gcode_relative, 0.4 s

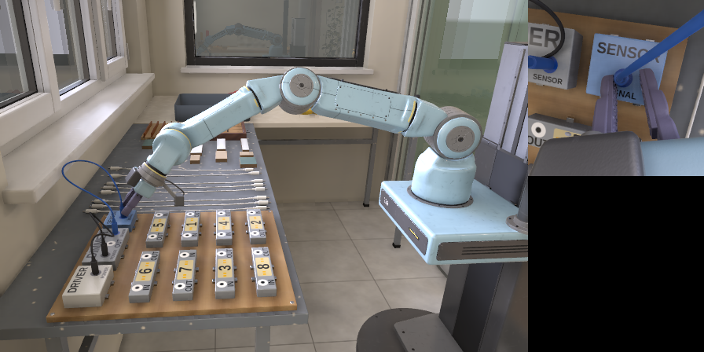R 870 58 55, 60 22 -77, 34 -94 0, 22. Camera 641 968 500, -10 -92 -37, -99 10 2

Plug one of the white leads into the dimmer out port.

G91 G1 X-1.5 Y1.8 Z2.7
